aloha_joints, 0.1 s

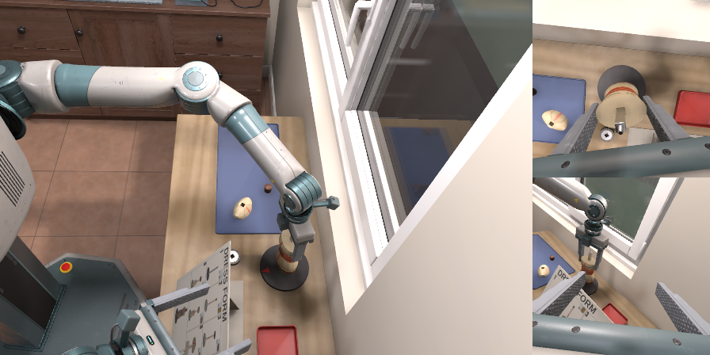R joints 42 39 -12 132 -120 81 4, 629 -191 401, 71 56 -43, 67 -72 17, 128. L joints 96 11 -112 57 -76 74 66, 773 96 170, 4 2 -100, 38 -92 0, 79. Torso joints 723. Base. Camera 666 -423 1189, 2 58 -81, 99 9 8
[1.669, 0.194, -1.963, 1.001, -1.329, 1.291, 1.153, 0.62, 0.726, 0.675, -0.207, 2.297, -2.095, 1.422, 0.068, 1.00, 0.723, 0.000, 0.000, 0.000]

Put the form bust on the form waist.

[1.668, 0.199, -1.961, 1.008, -1.330, 1.283, 1.155, 0.75, 0.726, 0.674, -0.207, 2.296, -2.095, 1.422, 0.068, 1.00, 0.723, 0.000, 0.000, 0.000]
